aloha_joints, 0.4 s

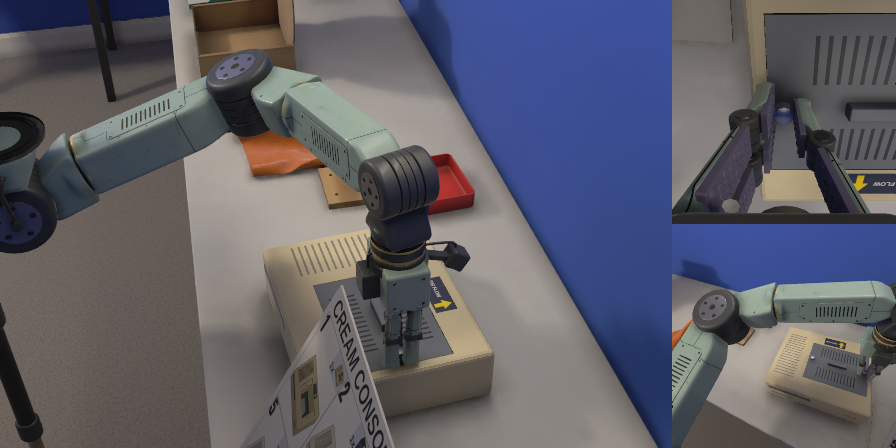R joints -5 108 86 81 72 96 -78, 680 -345 880, 0 0 -100, -2 100 0, 14. Torso joints 541. Camera 437 -1158 1706, 17 78 -60, 97 -24 -4
[-0.091, 1.891, 1.505, 1.409, 1.259, 1.681, -1.362, 0.12, 0.541]

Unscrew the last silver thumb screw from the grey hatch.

[-0.095, 1.955, 1.573, 1.409, 1.189, 1.626, -2.300, 0.06, 0.541]
